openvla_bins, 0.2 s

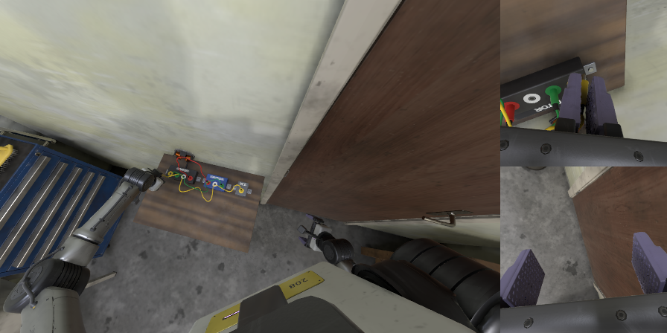R 249 268 725, -26 -9 96, 30 -95 0, 94. L -433 61 783, -15 7 99, -75 -65 -6, 10. Base. Camera 855, 0 -34 -94

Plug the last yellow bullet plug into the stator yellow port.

128 128 128 128 128 128 255 131 125 126 140 142 104 0 128 128 128
